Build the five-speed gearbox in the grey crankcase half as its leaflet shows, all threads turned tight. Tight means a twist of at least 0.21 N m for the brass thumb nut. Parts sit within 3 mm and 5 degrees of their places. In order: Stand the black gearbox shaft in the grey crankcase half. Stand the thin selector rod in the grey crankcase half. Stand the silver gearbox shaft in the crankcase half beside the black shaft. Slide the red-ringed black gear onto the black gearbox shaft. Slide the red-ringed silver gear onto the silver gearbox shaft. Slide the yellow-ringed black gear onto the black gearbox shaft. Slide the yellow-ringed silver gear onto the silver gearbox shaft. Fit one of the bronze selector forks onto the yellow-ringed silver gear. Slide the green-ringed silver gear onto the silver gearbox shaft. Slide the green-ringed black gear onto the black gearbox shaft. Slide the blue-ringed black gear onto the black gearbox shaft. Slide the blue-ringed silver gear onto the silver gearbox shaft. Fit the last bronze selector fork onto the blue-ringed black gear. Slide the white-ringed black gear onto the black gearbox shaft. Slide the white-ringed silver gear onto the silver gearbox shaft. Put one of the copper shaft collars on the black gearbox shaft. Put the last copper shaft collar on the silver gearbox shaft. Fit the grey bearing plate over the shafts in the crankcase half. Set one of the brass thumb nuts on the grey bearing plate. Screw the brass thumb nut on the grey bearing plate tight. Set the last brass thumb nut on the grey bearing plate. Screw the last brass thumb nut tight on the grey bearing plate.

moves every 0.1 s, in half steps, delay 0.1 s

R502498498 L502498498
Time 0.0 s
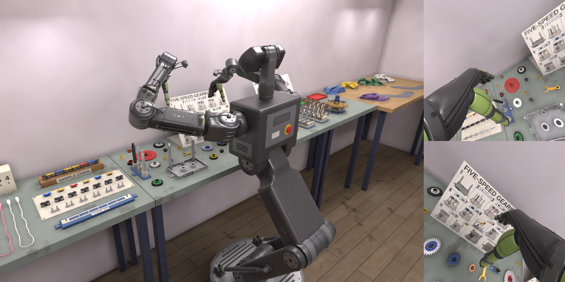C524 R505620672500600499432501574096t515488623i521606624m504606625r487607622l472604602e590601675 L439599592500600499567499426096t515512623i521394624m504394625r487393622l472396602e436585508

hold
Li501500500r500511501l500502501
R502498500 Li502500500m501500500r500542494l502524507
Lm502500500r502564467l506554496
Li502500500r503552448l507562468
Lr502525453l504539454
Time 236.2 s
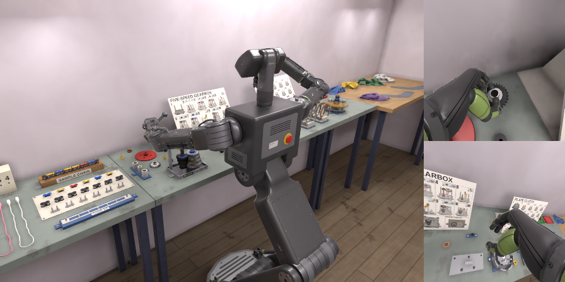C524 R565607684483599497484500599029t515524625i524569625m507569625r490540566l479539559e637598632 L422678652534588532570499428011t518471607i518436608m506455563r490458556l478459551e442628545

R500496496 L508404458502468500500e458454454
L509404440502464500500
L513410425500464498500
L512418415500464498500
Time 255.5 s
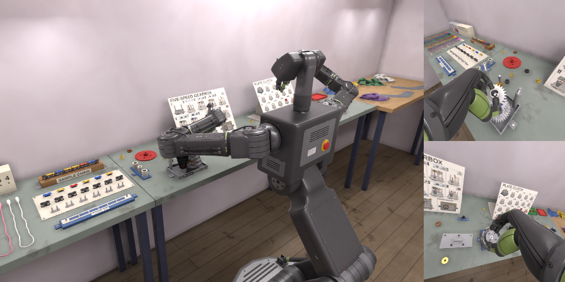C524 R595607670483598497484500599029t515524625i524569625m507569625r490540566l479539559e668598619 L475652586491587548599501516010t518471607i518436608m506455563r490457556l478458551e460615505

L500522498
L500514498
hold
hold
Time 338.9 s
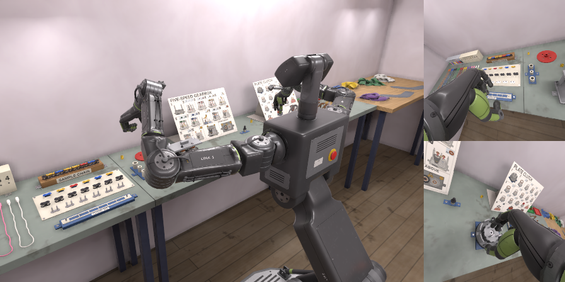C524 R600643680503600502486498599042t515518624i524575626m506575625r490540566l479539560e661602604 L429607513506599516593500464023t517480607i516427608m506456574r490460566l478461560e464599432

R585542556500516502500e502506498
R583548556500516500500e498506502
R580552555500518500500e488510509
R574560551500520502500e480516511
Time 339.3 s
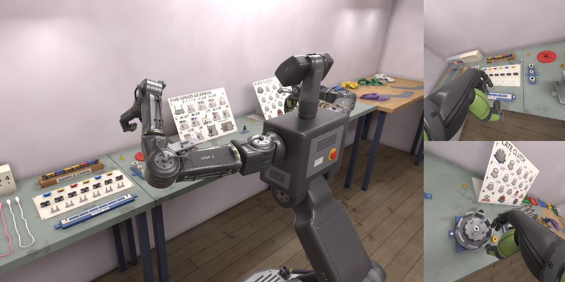C524 R616651691502600501496499600042t515518624i524575626m506575625r490540566l479539560e661604603 L429607514506599516593500464023t517480607i516427608m506456574r490460566l478461560e464599432

R568566547500522502500e471520513
R556568536500522502500e467522517
R537566522500522502500
R519548511502516500500
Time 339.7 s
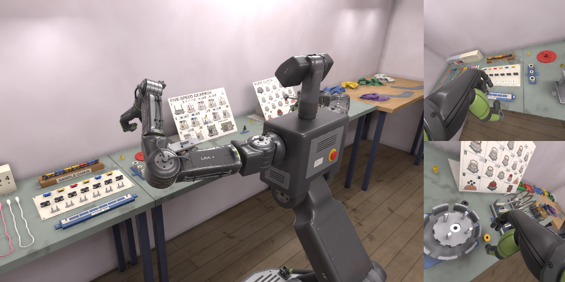C524 R633667703500600500513500599042t515518624i524575626m506575625r490540566l479539560e655608606 L429607514506599516593500464023t517480607i516427608m506456574r490460566l478461560e464599432

R504520504502508500500
hold
hold
hold
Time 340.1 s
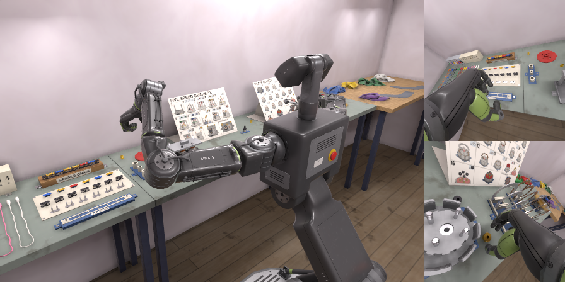C524 R635673705500600500521500598042t515518624i524575626m506575625r490540566l479539560e652611608 L429607514506599516593500464023t517480607i516427608m506456574r490460566l478461560e464599432

hold
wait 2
R498496496
hold
hold
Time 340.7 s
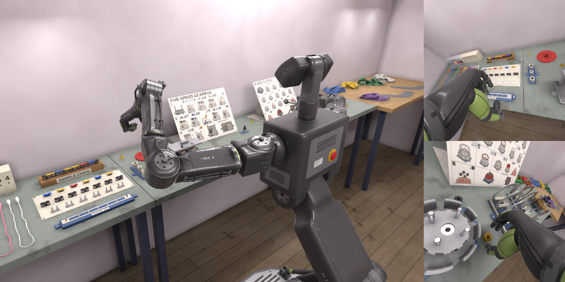C524 R635673704500600500520500598042t515518624i524575626m506575625r490540566l479539560e653611608 L429607514506599516593500464023t517480607i516427608m506456574r490460566l478461560e464599432

R500498498
hold
R502500500
R508508504
R512520507
R510530506
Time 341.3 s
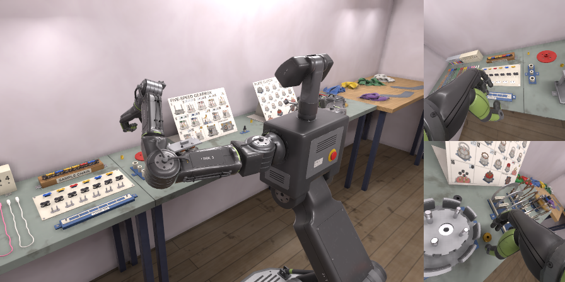C524 R636675705500600500520500598042t515518624i524575626m506575625r490540566l479539560e652611608 L429607513506599516593500464023t517480607i516427608m506456574r490460566l478461560e464599432

R504534502
R500532500
R502526500
R500512498
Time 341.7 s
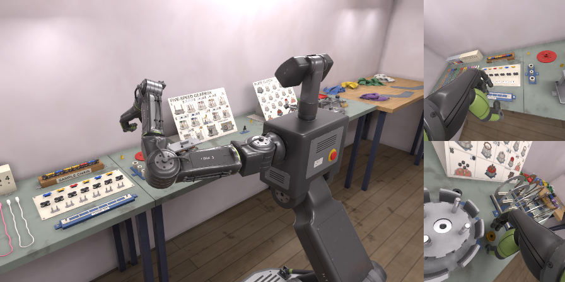C524 R637683706500600500520500598042t515518624i524575626m506575625r490540566l479539560e649615609 L429607514506599516593500464023t517480607i516427608m506456574r490460566l478461560e464599432

hold
R502496498
hold
hold
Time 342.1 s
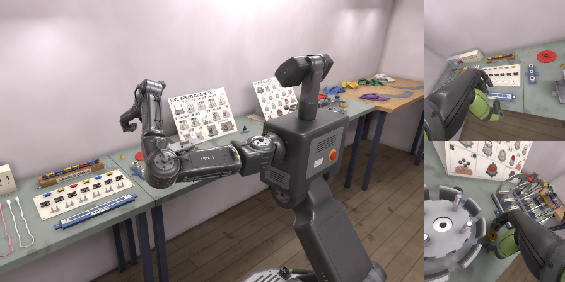C524 R637684706500600500520500598042t515518624i524575626m506575625r490540566l479539560e648616609 L429607514506599516593500464023t517480607i516427608m506456574r490460566l478461560e464599432

hold
Rt500505500i500495500m500495500
hold
Ri500494500m500495500
Rt500503500i500494500m500495500
Rt500503500i500494500m500495500
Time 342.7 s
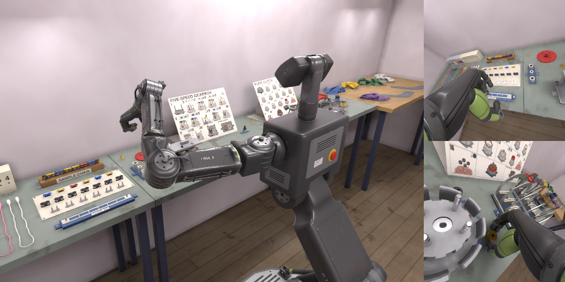C524 R637684706500600500520500598033t515523624i524570626m506570625r490540566l479539560e648616609 L429607514506599516593500464023t517480607i516427608m506456574r490460566l478461560e464599432

Rt500503500i500494500m500495500
Rt500503500i500494500m500495500
Rt500503500i500494500m500495500
Rt500499501i500499500m500494500
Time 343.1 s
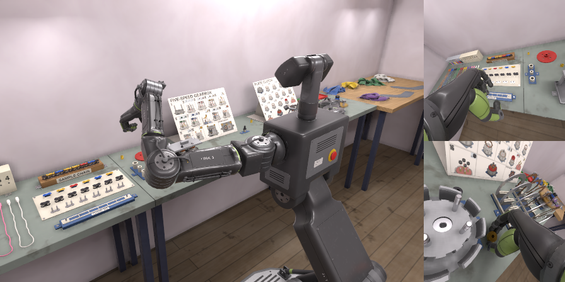C524 R637684706500600500520500598024t515525624i524564626m506565626r490540566l479539560e648616609 L429607514506599516593500464023t517480607i516427608m506456574r490460566l478461560e464599432

Rt500504499i499497499m500498499
Rt501514497i499494498m500496498r500501498l500500498
Rt502521494i499491497m500494496r500500497l501500497
Rt501516496i499492497m500494497
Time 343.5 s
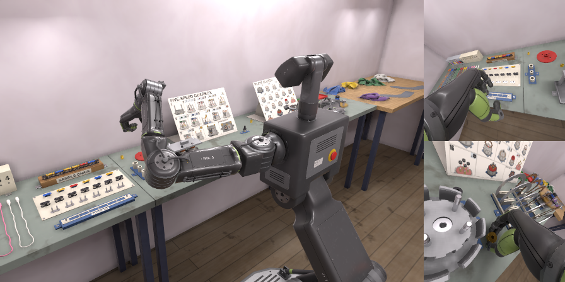C524 R637684706500600500520500598022t515525624i524562626m506562626r490540565l479539559e648616609 L429607514506599516593500464023t517480607i516427608m506456574r490460566l478461560e464599432

Rt501516496i498490497m499492497r500500497l501501497
Rr500500497
Rt501516496l500500498
R500492498t502517495r500500497l500500498
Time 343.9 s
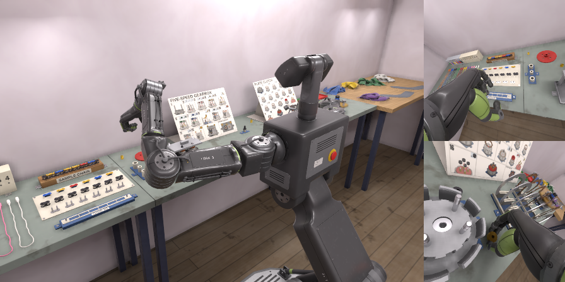C524 R637684706500600500520500598020t515526624i524561626m506562625r490540561l479540555e648616609 L429607514506599516593500464023t517480607i516427608m506456574r490460566l478461560e464599432

R500486498t502518495m500492497l500500498
R502476498r500501497l500501498
R500470496i498490497l500501498
R500474496t502519495
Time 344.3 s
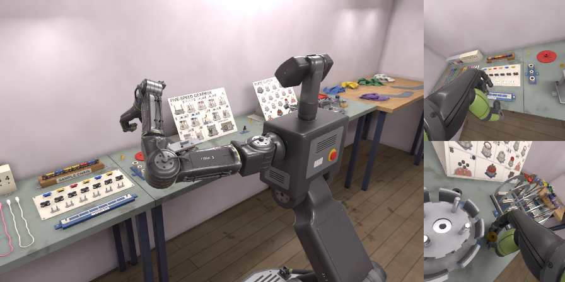C524 R637682706500600500521500598020t515527624i524561626m506562625r491540558l479540553e649615609 L429607514506599516593500464023t517480607i516427608m506456574r490460566l478461560e464599432

R500484498i498489496m500491496r499501499
Rl500501499
Rt502520494r499501499
hold
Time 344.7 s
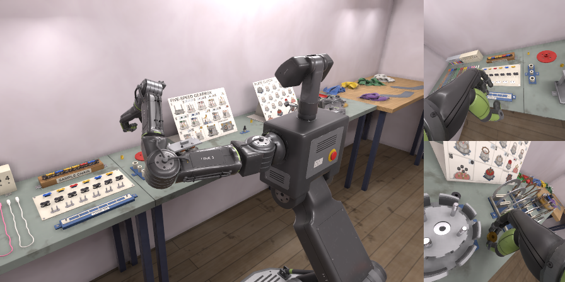C524 R637678706500600500520500598020t515526624i523561626m506562625r490541557l478541552e650613609 L429607514506599516593500464023t517480607i516427608m506456574r490460566l478461560e464599432

Rt502521493m500491496r500502499
Rt502522493
Ri498488496m500490496
hold
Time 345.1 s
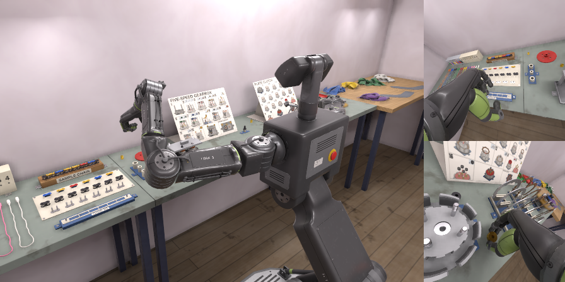C524 R637678706500600500520500598020t515527624i524561626m506562625r490543556l478542551e650613609 L429607514506599516593500464023t517480607i516427608m506456574r490460566l478461560e464599432

R500478496500498500500
R500446496500492500500
R496414492500484500500
R489396486500478500500
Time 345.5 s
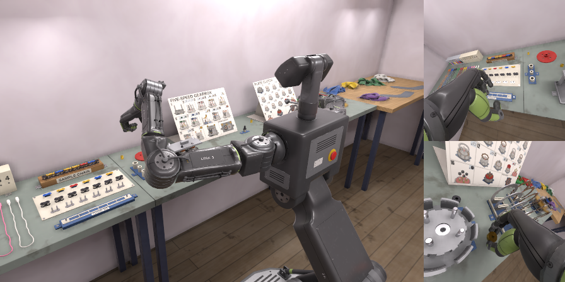C524 R636671706500600500516500599020t515527624i524561626m507562625r490543556l478542551e652611608 L429607514506599516593500464023t517480607i516427608m506456574r490460566l478461560e464599432

R479392479500474500500e532462489
R467396469500470500500e527464487
R452412460500466500500
R440434449500462500500
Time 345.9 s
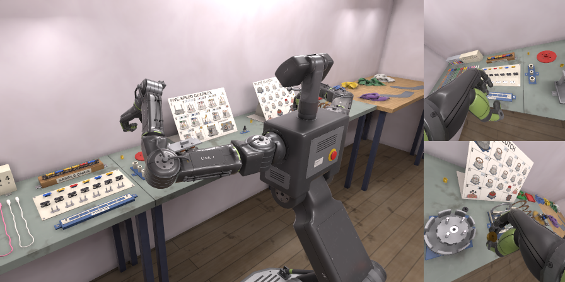C524 R631649701500600501496499600020t515527624i524561626m507562625r490543556l478542551e658604605 L429607514506599516593500464023t517480607i516427608m506456574r490460566l478461560e464599432

R431458441498460500500
R425480435498462500500
R419500431500462500500
R415514430500462500500
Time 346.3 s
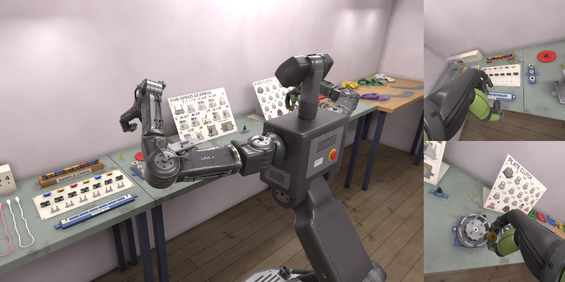C524 R615642688501600500468500595020t515527624i524561626m507562625r490543556l478542551e664602602 L429607514506599516593500464023t517480607i516427608m506456574r490460566l478461560e464599432

R417526432498462502500
R421534433498460502500
R427538437500460500500
R433540443500462500500e494502504 Le500500502
